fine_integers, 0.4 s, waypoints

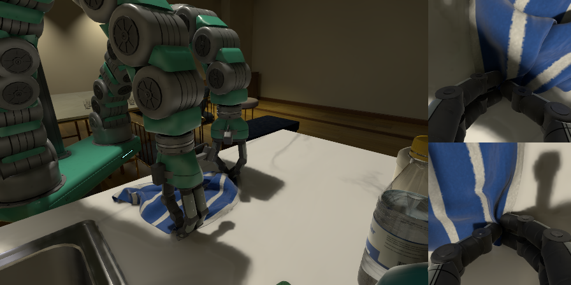R 571 -368 927, 1 -1 -100, 85 -53 1, 0, tips 0 -6 146, 12 9 147, -12 8 147. L 632 -153 928, 1 0 -100, -100 -2 -1, 0, tips 0 10 145, 12 -5 148, -12 -4 147. Camera 693 -691 1211, -17 92 -35, 98 18 -2
57070,-36825,92742,27358,15202,65,0,0,-603,14599,1152,878,14656,-1151,829,14670,63247,-15293,92805,-22343,21962,-192,0,0,958,14454,1151,-458,14750,-1152,-401,14722

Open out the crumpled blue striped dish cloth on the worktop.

57068,-36828,95142,27420,15170,33,0,0,-241,14554,1152,73,14638,-1152,0,14678,63246,-15297,95205,-22371,21996,-188,0,0,-1390,13176,1152,1569,13617,-1151,1408,13667
